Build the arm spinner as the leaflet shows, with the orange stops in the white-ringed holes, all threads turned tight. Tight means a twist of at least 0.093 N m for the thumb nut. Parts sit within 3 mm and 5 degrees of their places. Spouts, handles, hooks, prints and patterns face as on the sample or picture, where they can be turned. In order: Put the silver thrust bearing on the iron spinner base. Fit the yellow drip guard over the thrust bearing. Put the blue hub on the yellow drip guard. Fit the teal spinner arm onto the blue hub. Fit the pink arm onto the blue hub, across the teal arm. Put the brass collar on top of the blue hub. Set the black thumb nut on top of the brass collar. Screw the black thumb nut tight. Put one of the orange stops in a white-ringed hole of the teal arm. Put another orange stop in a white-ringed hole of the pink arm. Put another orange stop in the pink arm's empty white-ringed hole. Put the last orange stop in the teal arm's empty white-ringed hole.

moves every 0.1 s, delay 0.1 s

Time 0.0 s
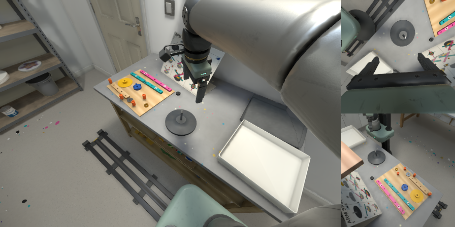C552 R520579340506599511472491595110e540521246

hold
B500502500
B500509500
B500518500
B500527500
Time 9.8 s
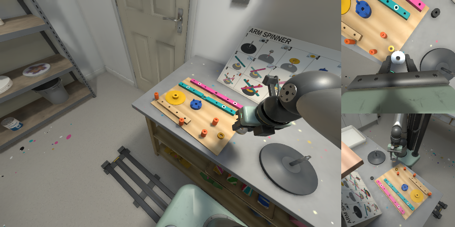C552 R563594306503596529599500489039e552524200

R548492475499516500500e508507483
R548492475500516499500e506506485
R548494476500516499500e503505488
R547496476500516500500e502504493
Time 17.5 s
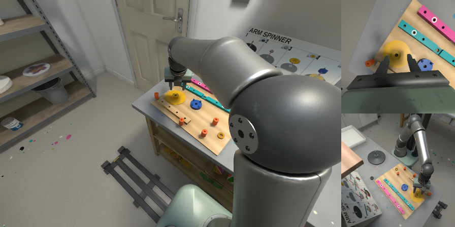C552 R508606373502595530600500495050e529530270

hold
hold
hold
hold
R501500500
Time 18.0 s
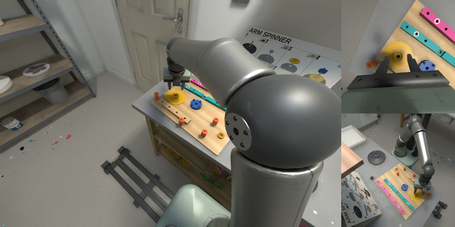C552 R507606374501595530600500495050e529530271

hold
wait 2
R500509499
R499519498
R499524499
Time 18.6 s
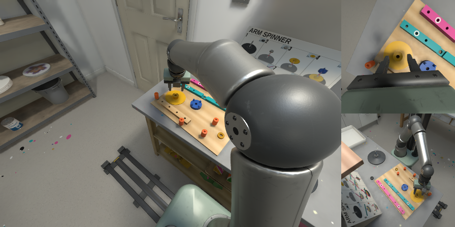C552 R507609374501595530600500495050e529530271

R499524500
R500518500
R500512500
R500506500
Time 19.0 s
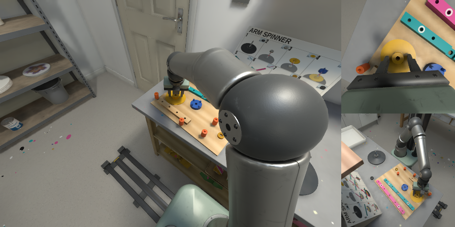C552 R507618373501595530600500495050e528532273

hold
hold
R500500500500500500473
hold
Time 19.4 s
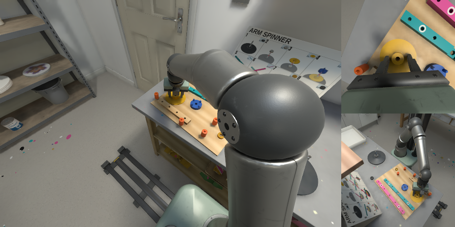C552 R507619373501595530600500495050e528532273

hold
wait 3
R501491499
R504481496
R514474487500503500500
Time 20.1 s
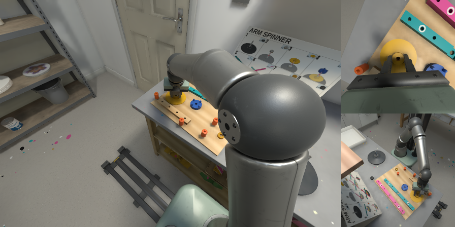C552 R507618373501595530600500495033e528531273

R525473478500505500500
R534477470500506500500
R538484466500506500500
R539488464500506499500
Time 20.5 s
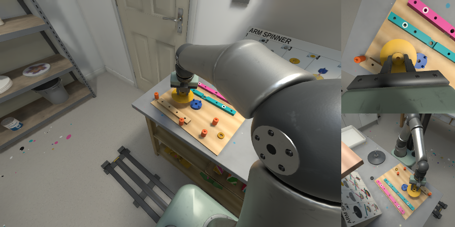C552 R517607364503595531599500489033e534525261

R540491464499507499500
R541492464499507500500
R540491465499506500500
R540491464499506500500
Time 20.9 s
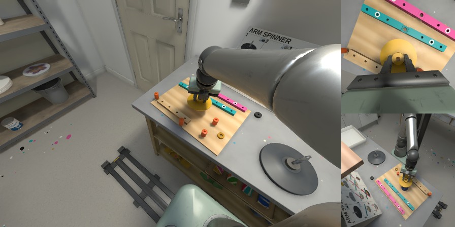C552 R535603348506595530598500479033e542520244

R540491464500507500500
R540491465500507500500
R540491465499506499500
R540492464499506499500e514503464
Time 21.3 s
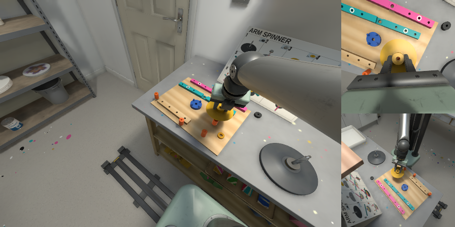C552 R553598332509595530595501469033e549519228

R539491464500507500500
R540491464500507500500
R540491464500506500500
R540492464499506500500
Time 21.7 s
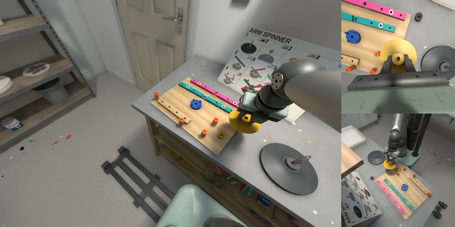C552 R571595316512595528592500460033e554521211

R540491465499507499500
R540492465500507499500e502508473
R540492464500506500500e503509474
R539495464500506500500e500509478
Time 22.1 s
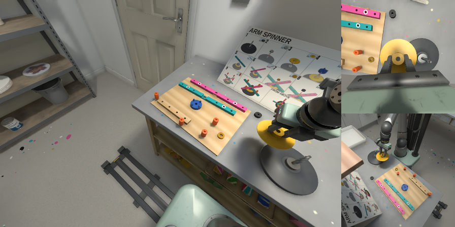C552 R588591300515595527587500451033e555525198

R537498467499506499500e497507483
R528504475499505499500e498504490
R517508484500503500500
R508506493
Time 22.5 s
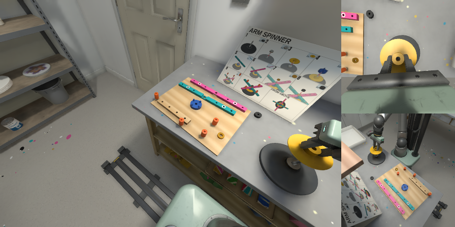C552 R604590286517595525583500444033e554528190

hold
hold
hold
hold
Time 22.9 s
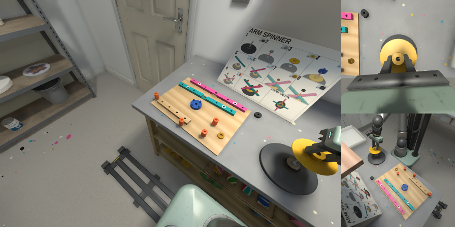C552 R606592284517595525582500443033e554528189

hold
R500502500
R500504500
R500505501
R500505501
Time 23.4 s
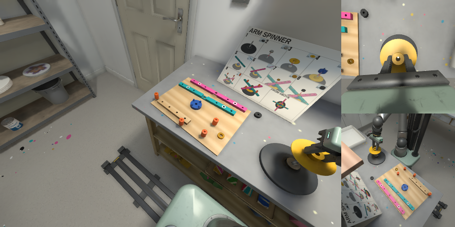C552 R606593284517595525582500443033e554528189

R500505500
R500505500
R500506500
R500506500
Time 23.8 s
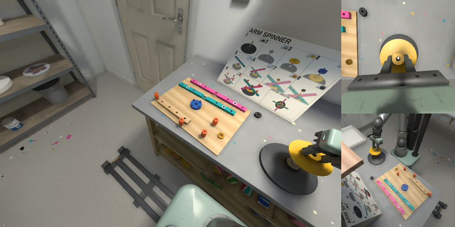C552 R606596284517595525582500443033e554528190

R500504500
R500503500
R500503500
R501503500
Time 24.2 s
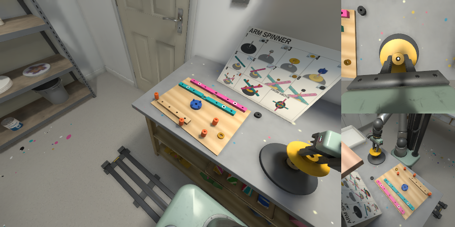C552 R606598284517595525582500443033e554528190

R500504500
R500503500
hold
hold
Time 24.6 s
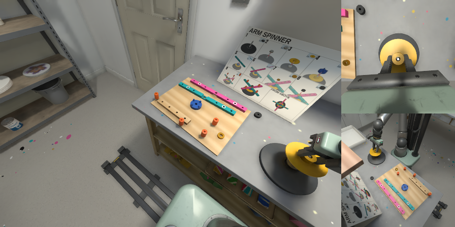C552 R606599284517595525582500443033e554528190

R500510500
R500519500
R500523500
R500523500
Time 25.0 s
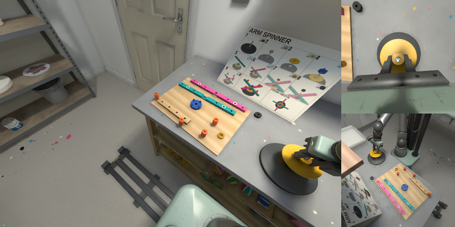C552 R606604284517595525582500443033e554527192

R500518500
R500510500
R500505500
hold
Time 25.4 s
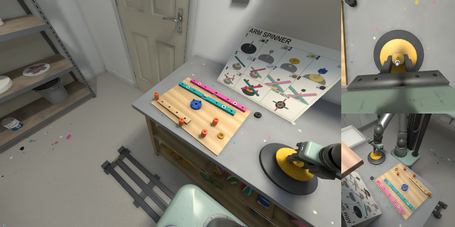C552 R606611284517595525582500443033e554526194

hold
R500501500500500500515
hold
hold
hold
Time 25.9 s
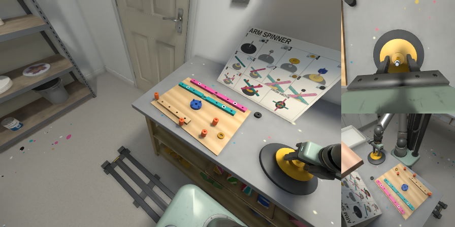C552 R606611284517595525582500443048e554526195

R500499500
hold
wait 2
R500491500e502502495
R499480501e502504492
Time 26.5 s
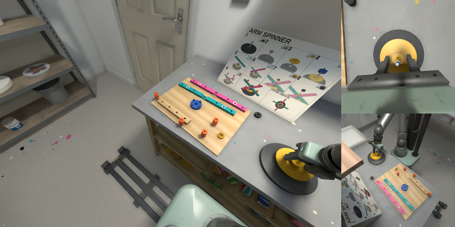C552 R606611284517595525582500443048e554526194

R496468504499499500500e501504492
R491459509499497500500
R483461517500496500500
R474469526500494500500
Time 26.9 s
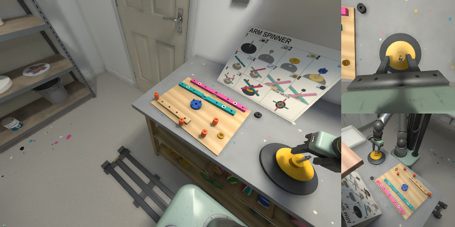C552 R604598286517595525584500445048e555527191

R468481533500493500500
R465492537500494500500
R463501538500494501500e503491526
R463505538500493501500e502491528
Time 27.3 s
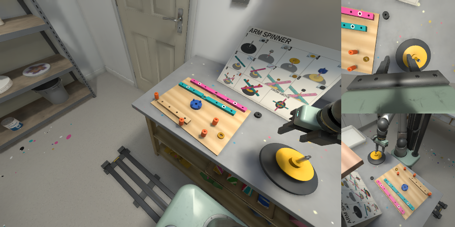C552 R591588300515595526588499453048e555524198

R463506537500493500500e498492530
R463506537500494500526e495493532
R463506537500494500500e494493534
R463506538501494501500
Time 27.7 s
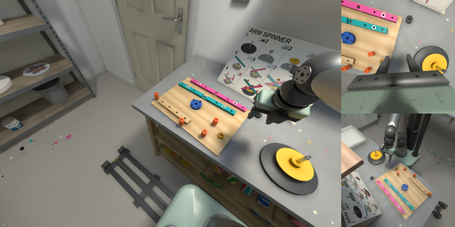C552 R574591317512596527592499462059e554521212

R463506538501493501500
R464506537500493500500
R463505537500494500500
R463506537500494500500
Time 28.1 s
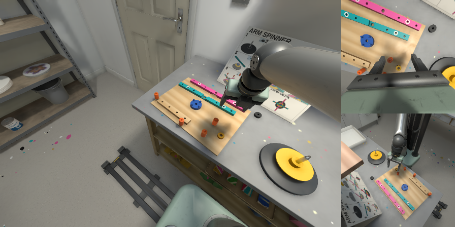C552 R558594334509596528596500471074e550519228

R464508537500493500500
R465511536501493500500
R466518533501494501500
R471523529500494501500
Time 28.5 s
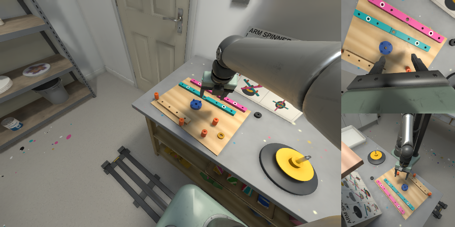C552 R542597350506596529598499481074e543520245

R481524519500496500500
R491520509501498500500
R497511503
R500504500500499500500
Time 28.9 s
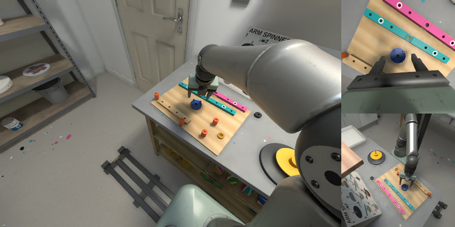C552 R532607359504596529599500487074e538523256

hold
hold
R500509500
R500518499
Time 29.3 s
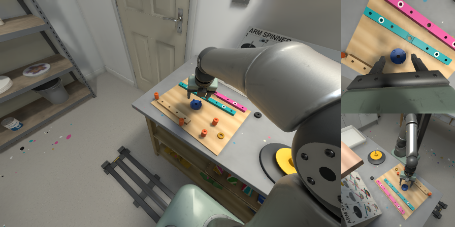C552 R532608359504596529599500488074e538523256

R500522499
R500522499
R500518500
R500512500
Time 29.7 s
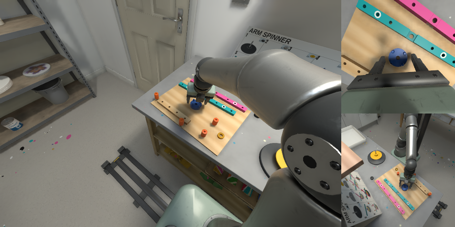C552 R532617359504596529599500488074e537524259

hold
R500501500
R500500500500500500473
hold
